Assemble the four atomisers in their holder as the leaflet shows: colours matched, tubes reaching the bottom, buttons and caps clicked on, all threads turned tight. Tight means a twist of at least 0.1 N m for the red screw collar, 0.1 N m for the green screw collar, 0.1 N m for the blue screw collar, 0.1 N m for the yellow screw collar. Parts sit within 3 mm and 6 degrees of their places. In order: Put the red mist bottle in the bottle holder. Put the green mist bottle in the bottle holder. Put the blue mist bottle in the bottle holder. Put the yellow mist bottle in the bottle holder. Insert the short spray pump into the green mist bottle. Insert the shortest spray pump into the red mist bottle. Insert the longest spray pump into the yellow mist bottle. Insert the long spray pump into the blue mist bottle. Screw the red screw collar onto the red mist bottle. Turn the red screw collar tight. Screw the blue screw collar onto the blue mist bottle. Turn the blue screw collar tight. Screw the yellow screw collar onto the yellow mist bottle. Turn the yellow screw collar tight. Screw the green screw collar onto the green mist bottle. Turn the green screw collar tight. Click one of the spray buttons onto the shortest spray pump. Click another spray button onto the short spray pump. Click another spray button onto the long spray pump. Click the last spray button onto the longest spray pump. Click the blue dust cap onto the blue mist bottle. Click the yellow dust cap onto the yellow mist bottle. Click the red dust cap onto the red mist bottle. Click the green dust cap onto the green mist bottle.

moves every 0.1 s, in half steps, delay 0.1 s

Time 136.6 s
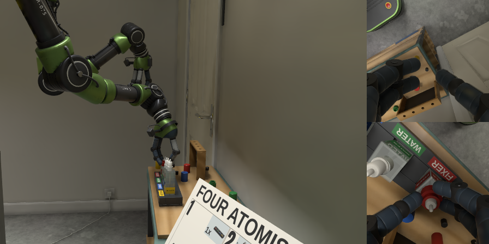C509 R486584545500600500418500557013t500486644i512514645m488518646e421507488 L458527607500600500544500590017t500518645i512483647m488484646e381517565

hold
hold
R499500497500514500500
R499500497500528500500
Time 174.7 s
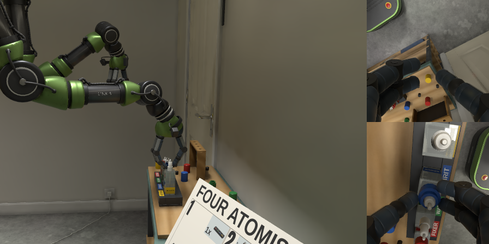C509 R491577516502600501407502464019t500481645i512518646m488518646e399512467 L434527603500600500544500590017t500518645i512483647m488484646e358517561

Rt500502499i500498499m500499499
Rt500511495i500491496m500492496
Rt500520491i500485494m500485494
Rt500523489i500482493m500482493
R498498499500502500500i500482492m500482493
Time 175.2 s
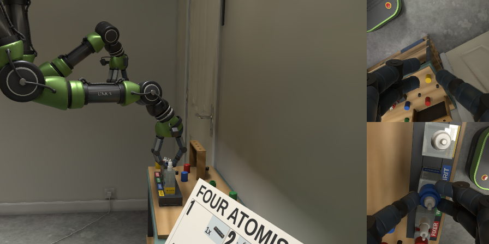C509 R491577516502600501407502464016t500483644i512516646m488516646e399512467 L434527603500600500544500590017t500518645i512483647m488484646e358517561

R497498497500514500500i500481492
R497498497500530500500
R499498497500538500500
R498498499501542498500
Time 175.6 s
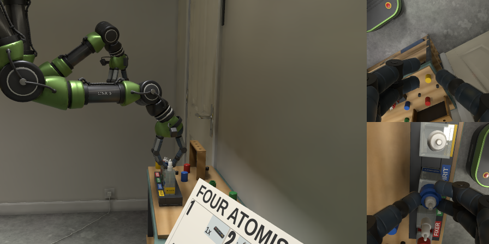C509 R491577516502600501405502468014t500485644i512516646m488516646e399512467 L434527603500600500544500590017t500518645i512483647m488484646e358517561

R498498499501540498500
R498498499501540498500
R499498497500540500500
R499498497500540500500
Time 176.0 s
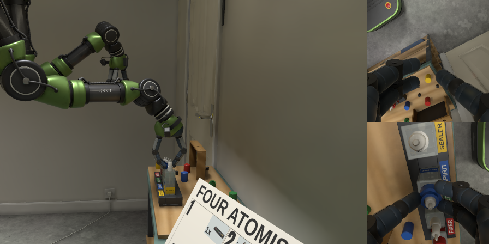C509 R491577516502600501400502495014t500485644i512516646m488516646e399511469 L434527603500600500544500590017t500518645i512483647m488484646e358517561

R499498497500540500500
R499498497500538500500
R498498499500538500500
R498498499500538500500
